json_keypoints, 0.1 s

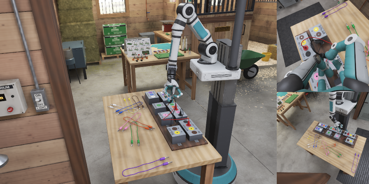R 385 261 207, 12 68 -73, 37 -71 -60, 26, tips 0 28 100, 26 -9 109, 9 11 146, -17 12 148, -26 -9 108. Base. Camera 621 1569 891, 0 -91 -42, -100 3 -5
{"arm": {"points": [371.0, 180.0, 294.2, 377.0, 277.5, 220.7, 393.9, 245.0, 193.3], "thumb": [0.0, 27.8, 99.8], "index": [25.5, -8.6, 108.6], "middle": [8.7, 11.4, 145.7], "ring": [-16.6, 12.0, 148.0], "little": [-26.1, -8.7, 108.4]}, "base": [0.0, 0.0, 0.000]}

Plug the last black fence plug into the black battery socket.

{"arm": {"points": [339.9, 188.2, 278.7, 344.3, 287.5, 209.7, 352.4, 267.2, 188.0], "thumb": [0.0, 27.7, 99.9], "index": [25.6, -8.5, 108.9], "middle": [-1.5, 9.5, 141.5], "ring": [-7.0, 11.2, 145.8], "little": [-25.4, -8.5, 108.5]}}
